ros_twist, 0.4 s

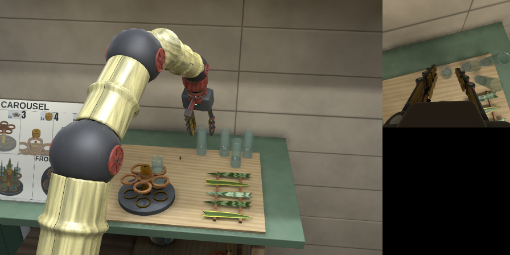R 705 -467 972, 31 -21 -93, -57 -82 0, 53. Camera -454 -66 1665, 83 -26 -49, -29 -96 1

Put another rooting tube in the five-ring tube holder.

twist: {linear: {x: 0.000, y: 0.002, z: 0.001}, angular: {x: 0.00, y: 0.00, z: 0.00}}
gripper: {position: 0.013}
